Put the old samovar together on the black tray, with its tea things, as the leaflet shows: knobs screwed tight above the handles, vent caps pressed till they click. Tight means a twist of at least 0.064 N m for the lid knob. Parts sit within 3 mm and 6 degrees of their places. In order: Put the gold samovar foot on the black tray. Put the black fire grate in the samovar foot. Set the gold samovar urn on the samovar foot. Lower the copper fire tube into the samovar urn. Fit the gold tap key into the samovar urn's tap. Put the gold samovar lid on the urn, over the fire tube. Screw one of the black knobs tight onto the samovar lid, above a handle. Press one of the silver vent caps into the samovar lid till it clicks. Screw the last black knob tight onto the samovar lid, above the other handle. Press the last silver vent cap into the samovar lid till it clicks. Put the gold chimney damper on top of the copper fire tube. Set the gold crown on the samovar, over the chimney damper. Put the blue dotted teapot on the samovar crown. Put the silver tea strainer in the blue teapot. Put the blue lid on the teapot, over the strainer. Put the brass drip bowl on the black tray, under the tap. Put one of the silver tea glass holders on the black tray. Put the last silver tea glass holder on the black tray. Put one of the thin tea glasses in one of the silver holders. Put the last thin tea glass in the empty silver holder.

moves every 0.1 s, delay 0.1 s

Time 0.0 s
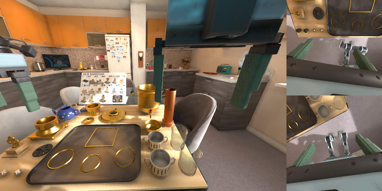C520 R520515285500600500598500482110e582496256 L416528304500600500598500481110e373497245 E511520

hold
R500499500 L500498500
R500495499e500495499 L500495499e501494498
R500490499e499490498 L500490499e501487496
R500485499e499486497 L500486499e501482496
R500482499e499482496 L500483499e501479496
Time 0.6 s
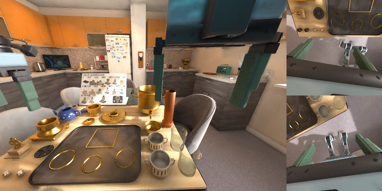C520 R520515285500600500598500482110e582497257 L416527305500600500598500481110e374498246 E511520

R500479500e498479495 L500479500e502476496
R500476500501500500500e497478495 L500476500501500500500e504474496
R500474500e496478495 L500474500e504474496
R500477500e497478495 L500477500e503476497
R500479500e497479496 L500479500e503477498
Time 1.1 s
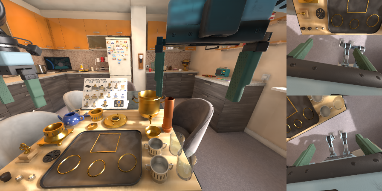C520 R521514289500600501598500482110e581496257 L417527308500600501598500481110e376495247 E511520

R500481500e498480496 L500481500e502479498
R500481500e498480496 L500480500e502479498
R500481500e498481497 L500481500e502479498
R500480500e497480497 L500480500e502479498
R500481500e498480496 L500481501e502479499
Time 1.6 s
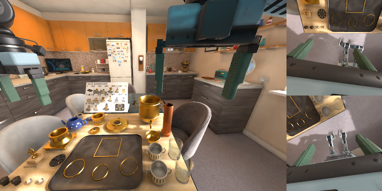C520 R522514292500600501598500482110e581498259 L417527312500600501598500481110e378496249 E511520

R500480500e498479496 L500480500e502479499
R500480500e498480497 L500480500e502479498
R500479500e497480497 L500479500e502479498
R500480500e498480497 L500480500e502479498
R500479500e498479496 L500479500e502478498
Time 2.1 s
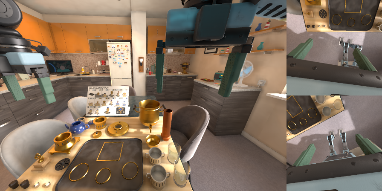C520 R522514295500600501598500482110e580498259 L418526315500600501598500481110e380495251 E511520

R500480500e498479496 L500480500e501479498
R500480500e498480497 L500479500e501479498
R500479500e498479497 L500479500e502478498
R500479499e498478496 L500479500e502477497
R500479499e498479496 L500479500e502477497
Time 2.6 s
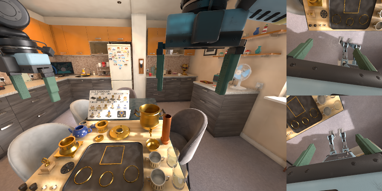C520 R523514298500600501598500482110e580498261 L419527318500600501598500481110e382495254 E511520

R500478500e497479496 L500478500e502477497
R500479500e497479496 L500479500e501478497
R500480500e498480496 L500480500e501478497
R500481500e498480496 L500481500e501477497
R500482500e498481496 L500482500e501476497
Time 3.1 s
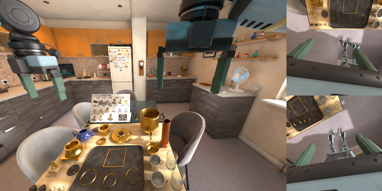C520 R524515303500600501598500482110e579499264 L419528323500600501598500481110e384495258 E511520

R500485501e499481496 L500485501e501477497
R500489501e499484496 L500489501e501480498
R501494502e499491498 L500494501e501487500
R501500503499500500500e499498500 L500499502499500500500
R501501502e499501501 L500501502
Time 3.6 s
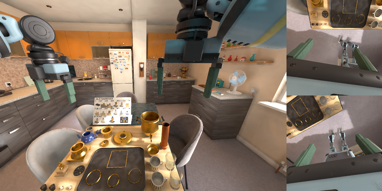C519 R525521311500600500598500482110e580502269 L421534330500600500598500481110e386496264 E511520

hold
hold
hold
hold
E496512
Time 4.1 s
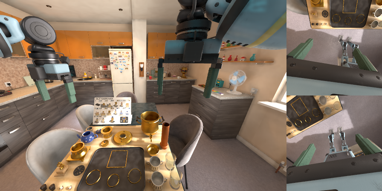C519 R525521311500600500598500482110e580502269 L421534330500600500598500481110e387495264 E511520

E487539
E477572
E468597
E465606
E469595
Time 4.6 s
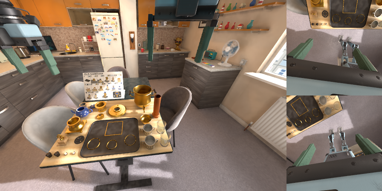C537 R516513315500600500600500493110e575495279 L410526324500600500600500491110e383488254 E505538

E478566
hold
hold
hold
hold
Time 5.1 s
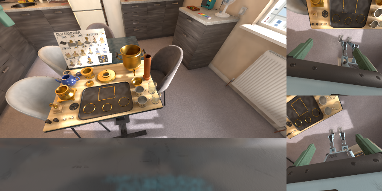C554 R507508320500600500600500503110e569489291 L401520318500600500600500501110e381482246 E500554

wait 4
L498499499
L496499497501499500500
L493499496501497500500
L490500494501496500500
L488499493501496500500e496500489
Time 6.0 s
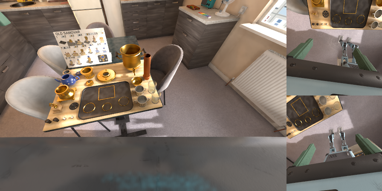C554 R507507320500600500600500503110e569489291 L399520317500600500600500503110e380483245 E500554

L486499492501496500500e496499487
L484500490501495499500e493502486
L482501488501494499500e491504484
L481502487501493499500e491505483
L480502486502492498500e490507482
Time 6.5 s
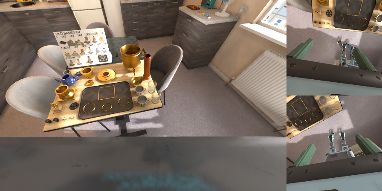C554 R507508321500600500600500503110e569489291 L391521312501600503599499512110e377484238 E500554

L480504485502492498500e489509481
L480506483501493498500e489510480
L480508483501493497500e489511480
L481511483501492496500e488514480
L482513483501492496500e488517480
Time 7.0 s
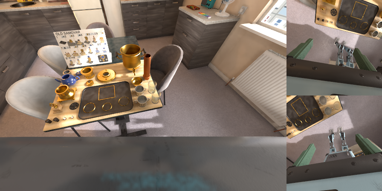C554 R507508321500600500600500503110e569489291 L381524304505600506596493526110e371490227 E500554

L484515484501493495500e488519481
L487517485500494495500e488520483
L490519486500494495500e488522484
L493522488500495494500e488524486
L496523490500496493500e489526489
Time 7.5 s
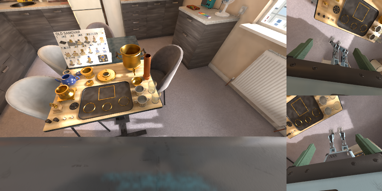C554 R507508320500600500600500503110e569489291 L373532295513599510591484539110e364501216 E500554

L500523493500497493500e490525491
L504524495500498494500e490527495
L507523497500499494500e490528497
L510524499499500494500e491528501
L512523501499501495500e493526504
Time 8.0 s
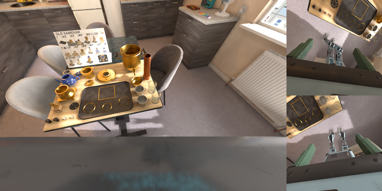C554 R507508321500600500600500503110e569489291 L374546292525596511586472543110e358516212 E500554

L514522502499502496500e494525506
L515520502499503497500e495524509
L516518503499504498500e496520512
L517517504499505499500e496520512
L517515505499506500500e497517514
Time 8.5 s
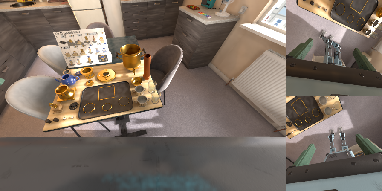C554 R507507320500600500600500503110e569489291 L382557293532594508586467539110e355529215 E500554

L517513505499506500500e498513515
L517513504498506501500e498512515
L517510505499507502500e500508516
L517509505500507503500e499506516
L517507504500507504500
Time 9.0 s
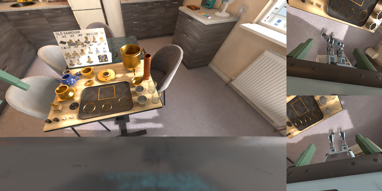C554 R507508321500600500600500503110e569489291 L391564296532595502590469530110e354536223 E500554

L516505504500507504500
L514504504500506504500
L513503504500506505500e501500516
L512503503501506506500e501498515
L511502503501505505500e501496513
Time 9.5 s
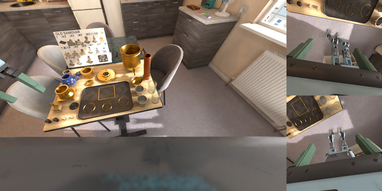C554 R507508321500600500600500503110e569489291 L399567298523597499596477518110e354538233 E500554

Re500502500 L509502503500505505500e502492511
L507499503501505506500e501490510
L507498502501505506500e502490511
L506498501501504506500e501492508
L505500501501503505500e501494507
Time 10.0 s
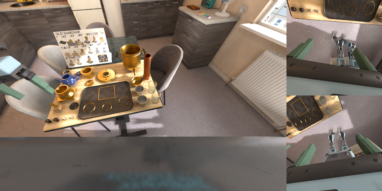C554 R507508321500600500600500503110e569488291 L404567299513599498599488508110e355534239 E500554

L504499501501503504500e501494506
L503498501501502504500e501493506
L502498501501502504500
L501499500500502504500
L501500500500501503500
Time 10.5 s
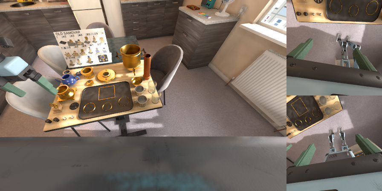C554 R507508321500600500600500503110e569488291 L406567300504600500600496503110e356531242 E500554

L501500500500501502500
L500499500e500495501
hold
L500500500501500500500
hold
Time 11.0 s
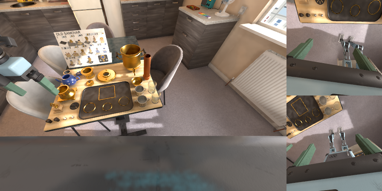C554 R507508321500600500600500503110e569489291 L406567301500600500600500502110e357530244 E500554

hold
hold
R510507496e514500497 L508508506
R522516492e531497492 L516517514500499500500e506495518
R533524490e543500489 L524523521
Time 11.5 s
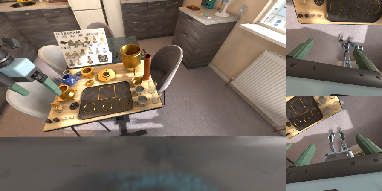C554 R511510320500600500600500503110e572488290 L409570302500600500600500502110e357530244 E500554

R539526487e549506489 L530523527500498501500
R542532487e549516493 L532527529
R541529487e547517490 L532524532501498500500
R541530487e545519488 L532524532
R542529487 L531523532500499500500
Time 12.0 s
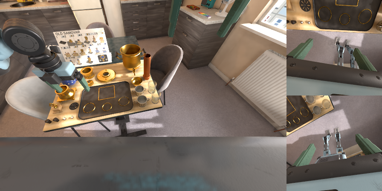C554 R532526313500600500600500502110e598493285 L424582317499600500600501505110e365526264 E500554

R543528487 L531523533500498500500
R542529487 L531525532
R542529488e537522476 L529527532501498500500
R542529488e535524474 L526530530
R542529488e533526472 L522535526501498500500
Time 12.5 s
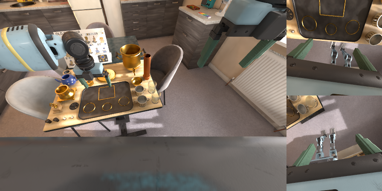C554 R555542306500600500600500502110e621506275 L441596335499600499600501508110e381529284 E500554

R542529488 L518539521
R542530488 L511535513e516515512
R541531489 L505526506501499500500e509510506
R540531490 L501514502
R539534491
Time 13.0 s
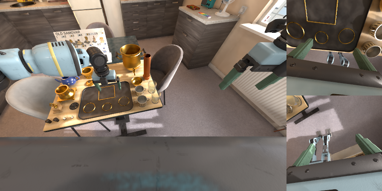C554 R579559301499600501600501502110e638522258 L448614343499600500599501511110e392537294 E500554

R534538493
R528540494500501499500
R518536496
R509528499
R503515500
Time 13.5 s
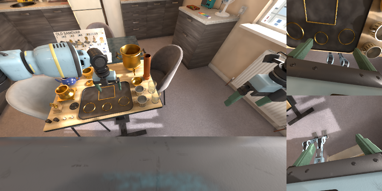C554 R593579298500600500600500501110e645535242 L448614343499600500599501511110e393538294 E500554

R500504500
hold
hold
B500500501
B504501507
B512502518
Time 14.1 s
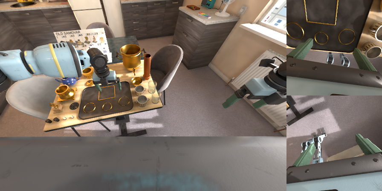C554 R594581298500600501600500502110e645536241 L448614343499600500599501511110e393538294 E500554

B521504531
B529506543
B536508554
B541509562
B544510568
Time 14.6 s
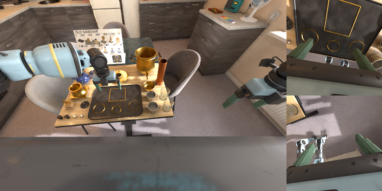C554 R594581298500600501600500502110e646536235 L448614343499600500599501511110e395538294 E500554

B547511573
B548512575
B548512574
B546511571
B542510565
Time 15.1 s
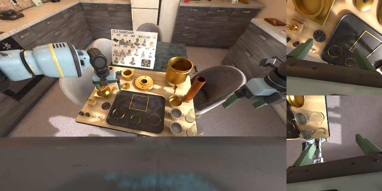C554 R594581298500600500600500501110e646536234 L448614343499600500599501511110e395538294 E500554

B537508558
B532507549
B525505538
B517503526
L500499498500500500500 B508501513
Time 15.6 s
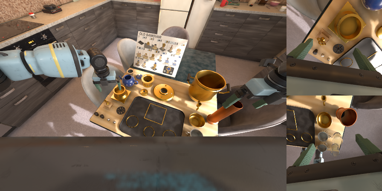C554 R594581298500600500600500501110e646536238 L448614343500600500599500511110e394538293 E500554

hold
hold
hold
hold
L501501503
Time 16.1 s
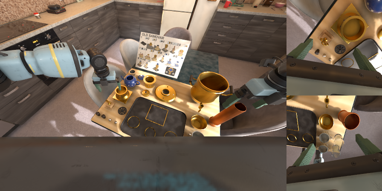C554 R594581298500600501600500501110e645536241 L448614343500600500599500511110e392538294 E500554

L509501509
L518504517
L525513525501501500500
L526521528
L518524520
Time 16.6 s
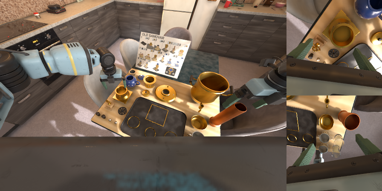C554 R594581298500600500600500501110e645536241 L456618352500600500600500510110e401541299 E500554

L507522509
L501514503
L500505501501500500500
hold
hold
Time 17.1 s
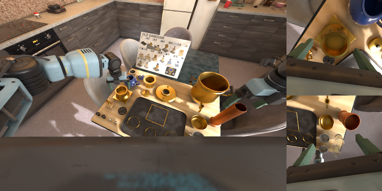C554 R594581298500600501600500501110e645536241 L460626356500600501599500510110e410547302 E500554

L501504498500499500500
L503510497500498500500
L503516497e505505501
L501518499
L499516500
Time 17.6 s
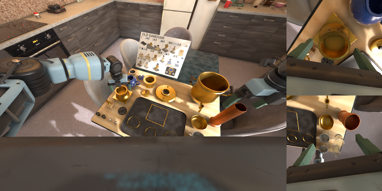C554 R594581298500600501600500501110e645536241 L461631355500600501599500512110e411549302 E500554

L500514500
L500507500
hold
hold
L500500500500500500460
L500500500500500500460
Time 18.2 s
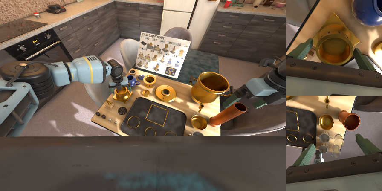C554 R594581298500600500600500501110e645536241 L460635355500600501599500512110e412552302 E500554

L500500500500500500460
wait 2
L500500500500500500460
L500500500500500500460
L500500500500500500460
L500500500500500500490
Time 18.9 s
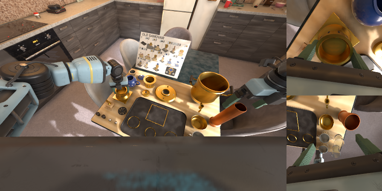C554 R594581298500600500600500501110e645536241 L461635355500600501599500512083e412552302 E500554

L500500500500500500490
L500500500500500500490
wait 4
L501488499
L505476497
L518468491500500500500
L531468482e507481504
L539473476e512483505
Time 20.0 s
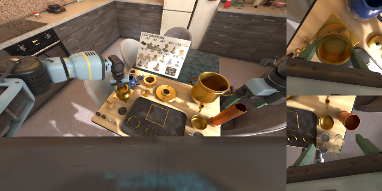C554 R594581298500600500600500501110e645536241 L466627352499600500599501512083e411548302 E500554

L541478475e515486505
L541483474e518490505
L541484474e521492505
L543487474e525493504
L544490474e528495504
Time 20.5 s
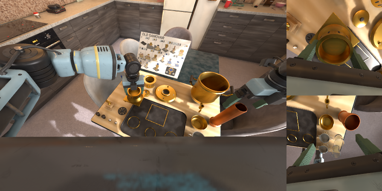C554 R594581298500600500600500501110e645536241 L488617338499600500599501512083e420541305 E500554

L544494474e530498503
L543498474e532501502
L543502474500501499500e534503501
L541509475e536507499
L537519479e535513497
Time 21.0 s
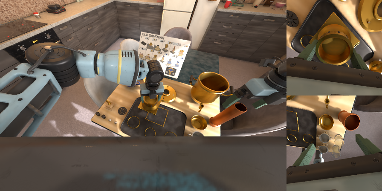C554 R594581298500600500600500501110e645536241 L512617324499600500599500511083e437541307 E500554

L531526483e532518496
L518527489e521519496
L507521496e510514497
L500511500e504507499
Le501502500
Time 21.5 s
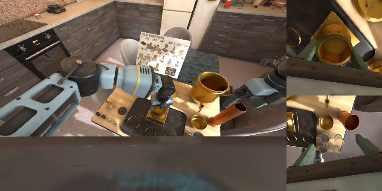C554 R594581298500600501600500501110e645536241 L523631318500600500599500511083e451550305 E500554

hold
L500497500
hold
hold
L499501498
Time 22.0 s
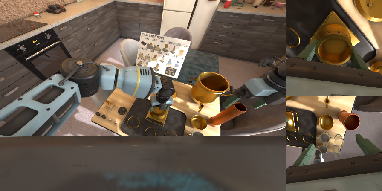C554 R594581298500600500600500501110e645536241 L523631318500600500599500511083e451551305 E500554

L499505497500499500500
L499507498
L500505499
hold
hold
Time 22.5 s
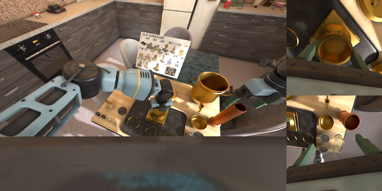C554 R594581298500600500600500501110e645536241 L523635317500600501599500512083e451553304 E500554

L499499500500500500500
hold
L499501500500500500523
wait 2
L500501500
hold
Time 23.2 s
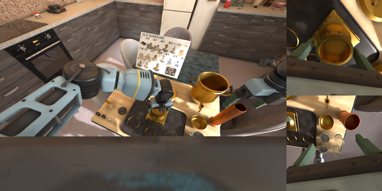C554 R594581298500600500600500501110e645536241 L523635317500600500599500512106e451553304 E500554

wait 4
L501499499
hold
L500500500
hold
hold
L500487500
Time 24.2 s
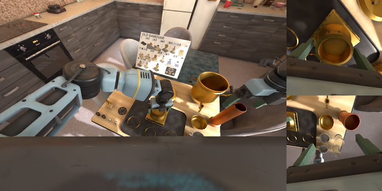C554 R594581298500600500600500501110e645536241 L523635317500600500599500512106e452553304 E500554

L499473500
L491466501e487476505
L480466502500500500460e477474506
L465474505500500500460e464479505
L454485507499500500460e455486502
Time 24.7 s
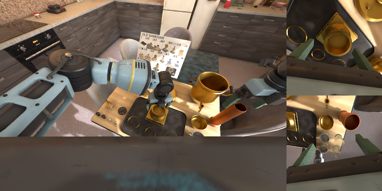C554 R594581298500600500600500501110e645536241 L518621317500600501599500512104e445544306 E500554

L448494507499500500460
L447502507500500500465
L448510507
L450515506e459502492
L451520506
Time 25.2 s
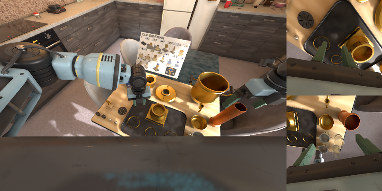C554 R594581298500600500600500501110e645536241 L491619321500600501599500512040e419541305 E500554

L453523506
L456529505
L462533504500501501500
L475531503e489512494
L488526501
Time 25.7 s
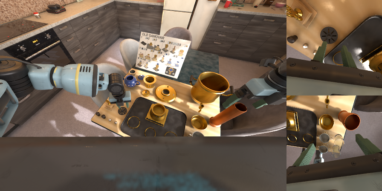C554 R594581298500600501600500501110e645536241 L467633324500600501599500511040e401546298 E500554

L496515501
L499505500
hold
hold
L500506500500499500500
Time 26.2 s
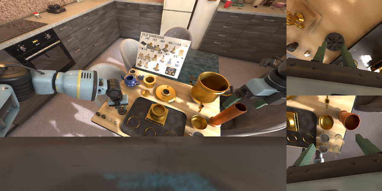C554 R594581298500600500600500501110e645536241 L463641324500600501599500511040e400550297 E500554

L500513500
L500514500
L500511500
hold
L500502499
